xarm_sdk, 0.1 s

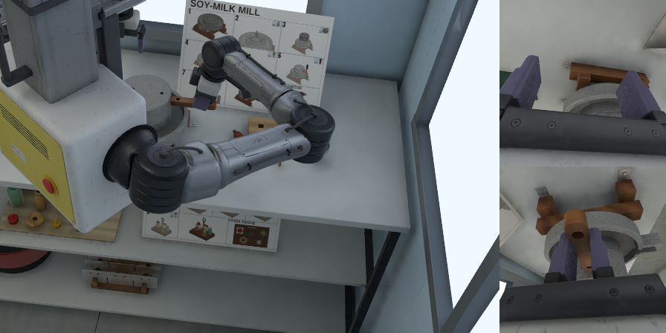R 425 56 974, -17 20 -97, -77 -64 0, 19. L 416 369 973, 0 0 -100, 64 -77 0, 94. Base. Camera -483 -873 2197, 51 42 -75, 70 -71 8
right.set_servo_cartesian([424.5, 55.7, 973.6, 179.8, 15.0, -50.4])
right.set_gripper_position(172)
left.set_servo_cartesian([416.4, 368.9, 972.8, -180.0, 0.1, 39.9])
left.set_gripper_position(850)
base.move(0.0, 0.0, 0.0)

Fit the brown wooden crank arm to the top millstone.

right.set_servo_cartesian([422.0, 58.3, 973.4, 179.8, 15.0, -50.3])
right.set_gripper_position(1)
left.set_servo_cartesian([416.3, 369.1, 972.9, -180.0, 0.1, 39.9])
base.move(-0.1, 0.1, 0.0)
